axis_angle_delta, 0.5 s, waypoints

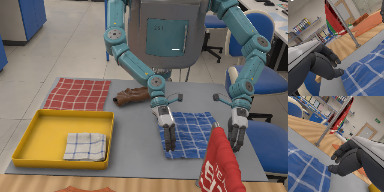R 739 -8 43, 45 16 -88, 89 4 46, 16, tips 15 31 124, 21 62 125, 4 62 125. L 730 201 45, 44 -19 -88, -88 6 -46, 15, tips 15 -32 124, 21 -61 125, 4 -62 126. Base. Camera 1390 -118 685, -83 2 -56, -1 100 5

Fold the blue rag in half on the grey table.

right position: -1.5 -0.2 1.0; rotation: -0.66 0.75 0.08 5.9; gripper: 4.6; thumb: 0.0 -1.6 0.0; index: 0.0 1.7 0.0; middle: 0.0 1.7 0.0
left position: -1.7 -0.4 0.9; rotation: 0.53 0.66 0.54 6.9; gripper: 4.4; thumb: 0.0 1.6 0.0; index: 0.0 -1.7 0.0; middle: 0.0 -1.6 0.0
base: 0.0 0.0 0.0
